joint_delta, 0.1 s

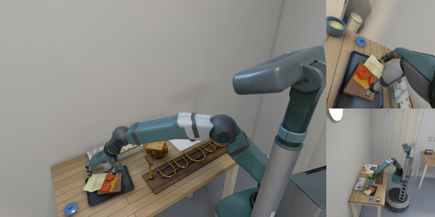R joints -66 33 72 37 -7, 331 628 77, 7 -2 -100, 32 95 0, 96, tips 15 -12 123, 21 105 124, 4 106 125. Torso joints 456. Camera -306 504 731, 84 -20 -50, -26 -96 -4

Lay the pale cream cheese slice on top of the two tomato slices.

R500496478527500500t500500500i500500500m500500501
